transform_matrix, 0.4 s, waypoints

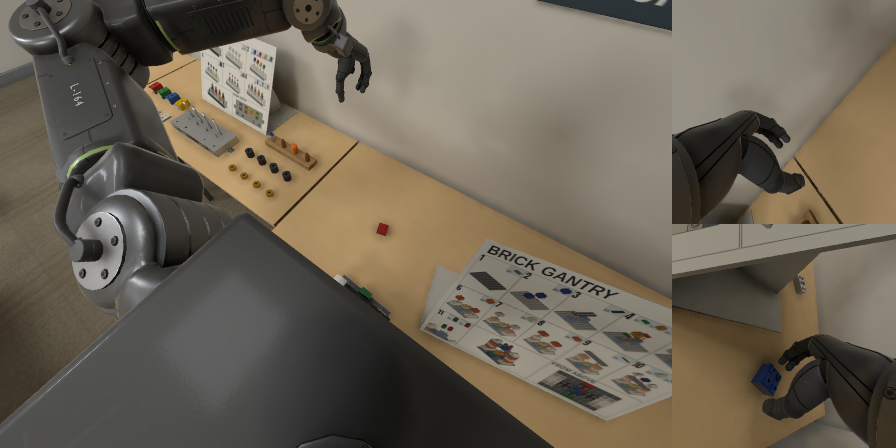R 499 -569 818, 24 -27 -93, 58 81 -9, 49, tips 13 9 104, 20 71 105, 6 70 105, -8 34 55, -18 33 50. L 512 309 1134, 0 0 -100, -98 17 0, 44, tips 13 -11 105, 20 -67 105, 5 -68 105, -8 -33 55, -18 -33 50. Base. Camera 104 39 1423, 38 29 -88, 61 -79 0
right matrix: -0.780 0.579 0.239 0.499 0.518 0.810 -0.273 -0.569 -0.352 -0.089 -0.932 0.818; gripper: 0.049; thumb: 0.013 0.009 0.104; index: 0.020 0.071 0.105; middle: 0.006 0.070 0.105; ring: -0.008 0.034 0.055; little: -0.018 0.033 0.050
left matrix: -0.173 -0.985 0.000 0.512 -0.985 0.173 0.002 0.309 -0.002 0.000 -1.000 1.134; gripper: 0.044; thumb: 0.013 -0.011 0.105; index: 0.020 -0.067 0.105; middle: 0.005 -0.068 0.105; ring: -0.008 -0.033 0.055; little: -0.018 -0.033 0.050
base: 0.000 0.000 0.000

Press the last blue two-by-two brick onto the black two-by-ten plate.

right matrix: -0.786 0.568 0.242 0.503 0.508 0.818 -0.271 -0.566 -0.352 -0.091 -0.932 0.800; gripper: 0.035; thumb: 0.013 0.016 0.104; index: 0.020 0.063 0.106; middle: 0.006 0.062 0.105; little: -0.018 0.033 0.049
left matrix: -0.173 -0.985 -0.001 0.511 -0.985 0.173 0.002 0.309 -0.002 0.001 -1.000 1.134; gripper: 0.045; ring: -0.008 -0.034 0.055; little: -0.017 -0.033 0.049
base: 0.000 0.000 0.001
